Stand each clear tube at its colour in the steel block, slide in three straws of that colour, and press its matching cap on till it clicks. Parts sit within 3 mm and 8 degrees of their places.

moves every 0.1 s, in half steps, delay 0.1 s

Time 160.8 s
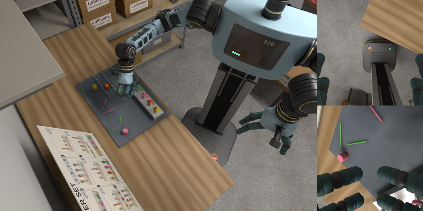C558 R469719391499589455513544589015t519485609i519516609m481515609r481485609e508673479 L583649314500600500412500548112t519566631i519434631m481434631r481566631e655620314

R456532497556428521500e385424427
R456536501554432513500e407442417
R458540502548438509500
R468544504536454506500
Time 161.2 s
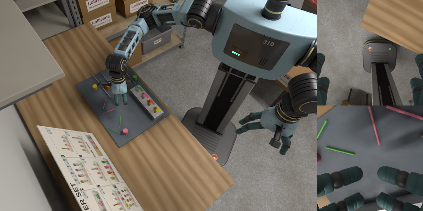C558 R462726391501599486471513595015t519485609i519516609m481515609r481485609e491663466 L583649314500600500412500548112t519566631i519434631m481434631r481566631e655620314

R478548502522470504500
R490544500510484502500
R498534500
R502520500
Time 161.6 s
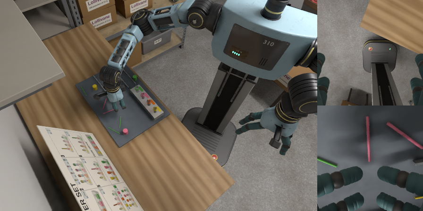C558 R457734392501600500455500589015t519485609i519516609m481515609r481485609e490666460 L583649314500600500412500548112t519566631i519434631m481434631r481566631e655620314

hold
R504502500
hold
hold
